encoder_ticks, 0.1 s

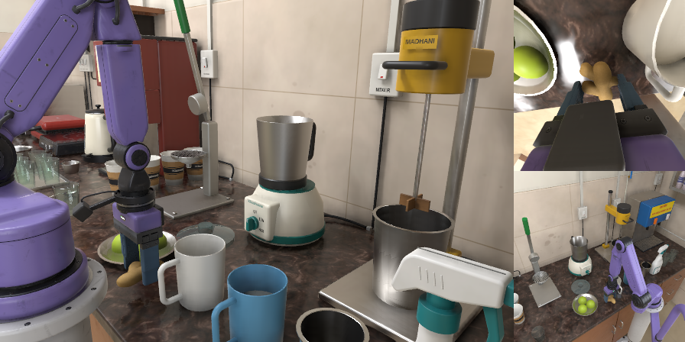R joints -52 95 32 145 0 3 2, 241 -40 871, 0 0 -100, -70 -71 0, 65. Camera -382 -278 1236, 96 4 -27, 4 -100 1
1455,3126,2409,3703,2050,2078,2071,65

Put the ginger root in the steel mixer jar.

1460,3120,2256,3696,2047,2238,2075,55
